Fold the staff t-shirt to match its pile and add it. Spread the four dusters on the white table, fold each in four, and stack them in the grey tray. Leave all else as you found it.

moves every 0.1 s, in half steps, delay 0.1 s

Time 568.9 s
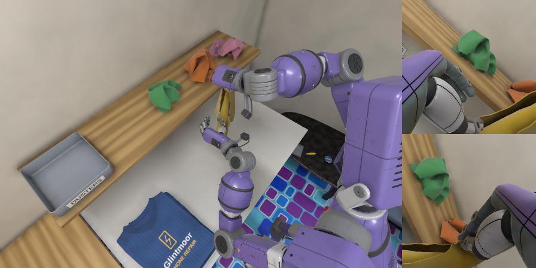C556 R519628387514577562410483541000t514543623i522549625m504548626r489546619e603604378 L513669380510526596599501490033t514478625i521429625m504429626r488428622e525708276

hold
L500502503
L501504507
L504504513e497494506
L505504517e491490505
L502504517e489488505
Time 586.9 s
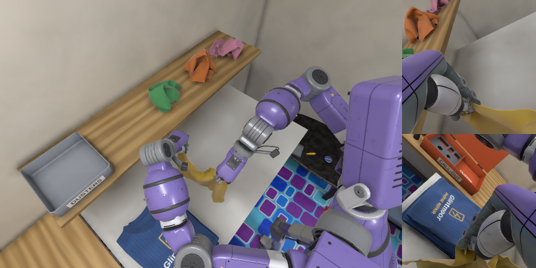C556 R521676320486599511438500422000t507548621i520539621m502554629r489545620e594628387 L482676348503600508465509407000t511451623i522450626m502448628r488453622e495658260

R506500494 L497500500
R506500494
R504500493
R506500492
R506500492
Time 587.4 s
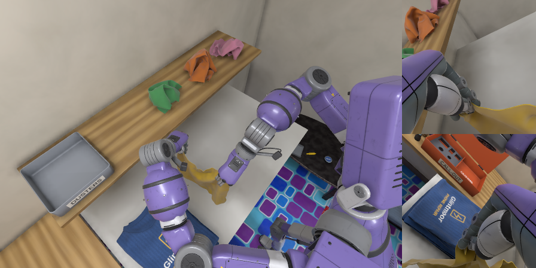C556 R522676319486599511438500422000t507548621i520539621m502554629r489545620e594628387 L482676348503600508465509407000t511451623i522450626m502448628r488453622e495658260

R506500494
R506500494
R504500493 L499500501
R504500493
R504500493
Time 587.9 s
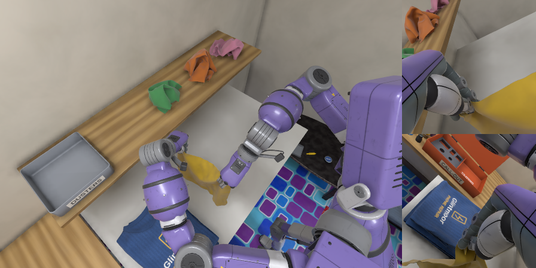C556 R523676317486599511438500422000t507548621i520539621m502554629r489545620e594627387 L482676348503600508465509407000t511451623i522450626m502448628r488453622e495658260

R504500493
R504500493
R506500494
R507500493 L499500501
R507500493
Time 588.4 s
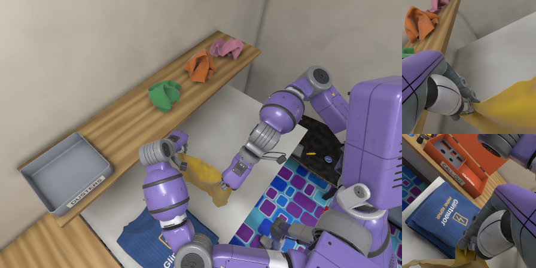C556 R525676315486599511438500422000t507548621i520539621m502554629r489545620e594627386 L481676348503600508465509407000t511451623i522450626m502448628r488453622e495658261

R504498493
R504498493
R504500493
R504500493
R506500494
